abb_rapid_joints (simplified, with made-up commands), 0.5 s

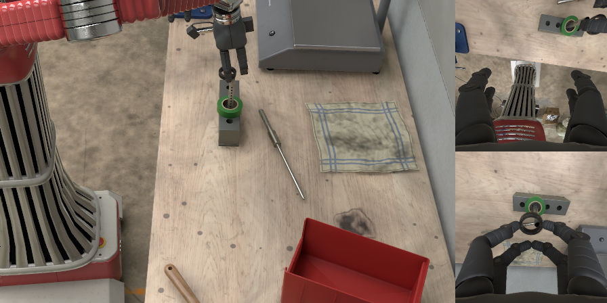R joints -52 146 49 90 -66 67 134, 586 -229 200, 17 0 -99, 0 100 0, 34, tips 18 -25 146, 18 26 146, -18 7 141, -18 -7 141. L joints 114 3 -88 77 -69 97 -14, 466 -76 294, 0 0 -100, 0 -100 0, 126, tips 18 74 147, 18 -74 147, -18 -74 147, -18 74 147. Torso joints 477. Camera 373 -1433 1246, 12 67 -73, 99 -12 5
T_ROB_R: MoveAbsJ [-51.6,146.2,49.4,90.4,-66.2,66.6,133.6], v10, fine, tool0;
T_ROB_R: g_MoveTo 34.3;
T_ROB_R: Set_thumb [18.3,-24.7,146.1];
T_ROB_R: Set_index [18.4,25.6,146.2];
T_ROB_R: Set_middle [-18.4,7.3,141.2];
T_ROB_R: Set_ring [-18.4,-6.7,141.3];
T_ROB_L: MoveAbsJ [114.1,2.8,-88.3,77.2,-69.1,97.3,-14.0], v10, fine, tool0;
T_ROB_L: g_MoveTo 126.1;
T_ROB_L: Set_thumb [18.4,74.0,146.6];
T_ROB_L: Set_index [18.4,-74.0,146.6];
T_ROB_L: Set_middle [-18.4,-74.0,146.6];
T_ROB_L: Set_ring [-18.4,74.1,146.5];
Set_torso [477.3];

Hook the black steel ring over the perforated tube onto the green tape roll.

T_ROB_R: MoveAbsJ [-56.7,146.6,56.1,87.1,-70.0,70.0,134.8], v60, fine, tool0;
T_ROB_R: g_MoveTo 19.3;
T_ROB_R: Set_thumb [18.3,-9.3,141.1];
T_ROB_R: Set_index [18.4,3.8,139.3];
T_ROB_R: Set_middle [-18.4,5.8,140.6];
T_ROB_R: Set_ring [-18.4,-5.1,140.8];
T_ROB_L: MoveAbsJ [114.1,2.9,-88.3,77.1,-69.0,97.3,-14.0], v10, fine, tool0;
